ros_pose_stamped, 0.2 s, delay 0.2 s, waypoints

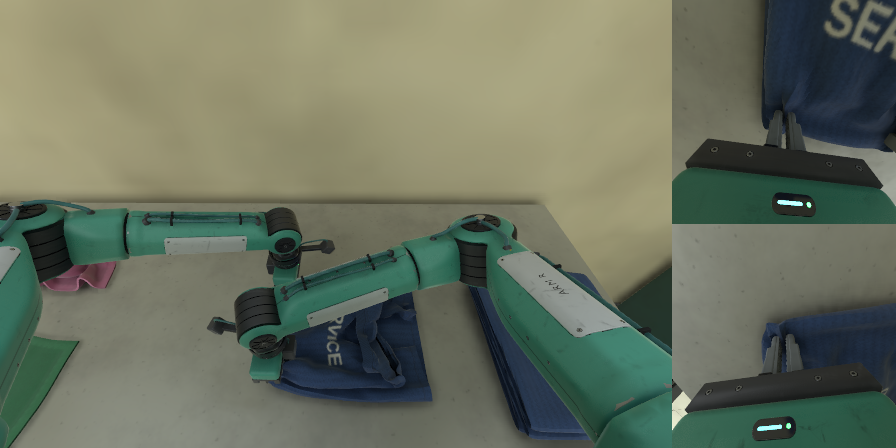R 354 119 834, 0 0 -100, 100 -2 0, 8. L 536 107 832, 0 0 -100, -100 3 0, 6. Base. Head 0 46. Camera 137 2 1474, 69 0 -72, 0 -100 0
right_pose: {position: {x: 0.3539, y: 0.1194, z: 0.8339}, orientation: {x: -0.714, y: -0.700, z: -0.003, w: 0.001}}
right_gripper: {position: 0.0078}
left_pose: {position: {x: 0.5364, y: 0.1069, z: 0.8323}, orientation: {x: 0.697, y: -0.717, z: 0.000, w: 0.003}}
left_gripper: {position: 0.0064}
base: {forward: 0.0000, left: 0.0000, turn_left: 0.000}
head: {pan: -0.002, tilt: 0.799}

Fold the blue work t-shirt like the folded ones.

right_pose: {position: {x: 0.3539, y: 0.0994, z: 0.8639}, orientation: {x: -0.715, y: -0.699, z: -0.003, w: 0.003}}
right_gripper: {position: 0.0027}
left_pose: {position: {x: 0.5364, y: 0.0869, z: 0.8723}, orientation: {x: 0.697, y: -0.717, z: 0.001, w: 0.007}}
left_gripper: {position: 0.0015}
base: {forward: 0.0000, left: 0.0004, turn_left: 0.000}
